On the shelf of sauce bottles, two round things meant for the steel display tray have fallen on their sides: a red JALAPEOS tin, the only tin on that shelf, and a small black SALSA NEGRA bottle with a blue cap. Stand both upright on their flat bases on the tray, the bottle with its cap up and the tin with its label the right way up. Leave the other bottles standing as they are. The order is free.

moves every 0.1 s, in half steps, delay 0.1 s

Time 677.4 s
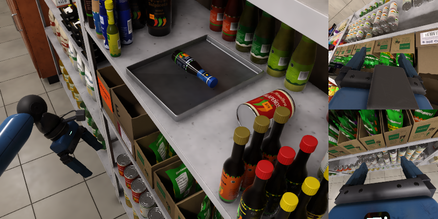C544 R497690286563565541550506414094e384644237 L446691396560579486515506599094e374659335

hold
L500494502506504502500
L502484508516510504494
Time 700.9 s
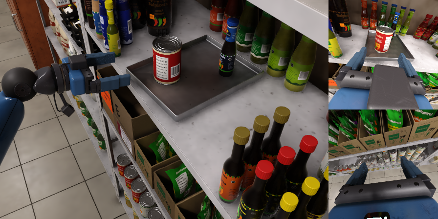C544 R497690286563565541550506414094e384644237 L471618413589514544545500411094e376660342

hold
L500500500
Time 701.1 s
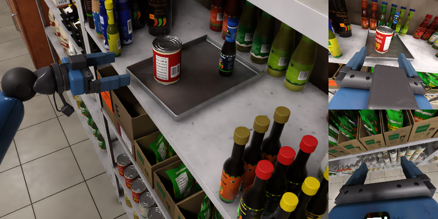C544 R497690287563565541550506414094e384644237 L471618413589514544545500411094e376660342

hold
hold
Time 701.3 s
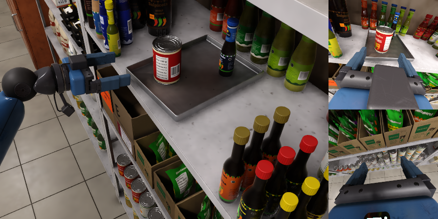C544 R497690287563565541550506414094e384644237 L471618413589514544545500411094e376660342

hold
hold
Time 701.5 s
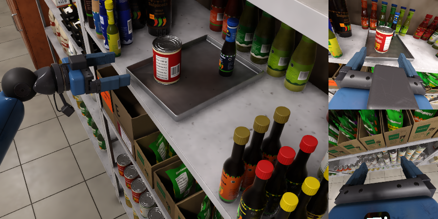C544 R497690286563565541550506414094e384644237 L471618413589514544545500411094e375660342

hold
hold
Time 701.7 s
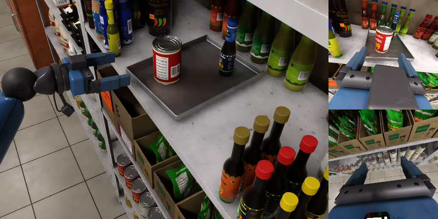C544 R497690286563565541550506414094e384644237 L471618413589514544545500411094e375660342

hold
hold
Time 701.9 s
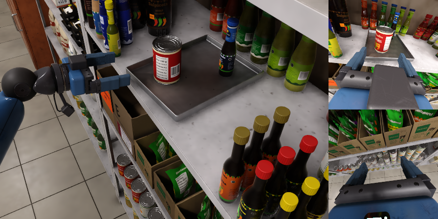C544 R497690287563565541550506414094e384644237 L471618413589514544545500411094e375660342

done
